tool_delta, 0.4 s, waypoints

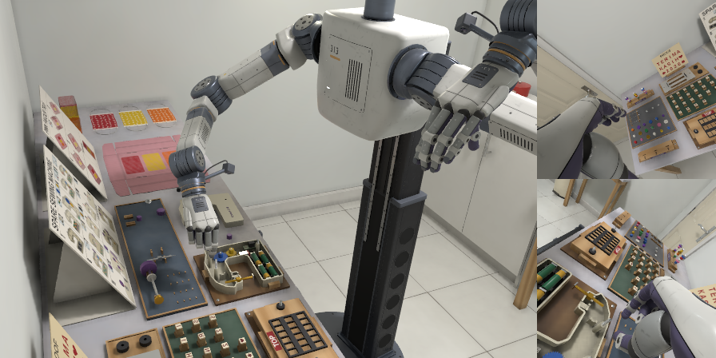R -114 756 1016, 5 100 -8, 38 -9 -92, 8, tips 15 30 124, 15 64 125, 6 43 74, -10 41 66, -21 39 59. L 291 324 707, 0 100 0, 85 0 53, 96, tips 15 12 123, 21 -106 124, 4 -106 125, -13 -107 122, -28 -104 102. Base. Camera 859, 2 48 88, 100 -4 0

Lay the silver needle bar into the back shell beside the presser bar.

R401409508504498499499t500500500i500499500m500501500r500500500l500500500 L500500500 B500500500
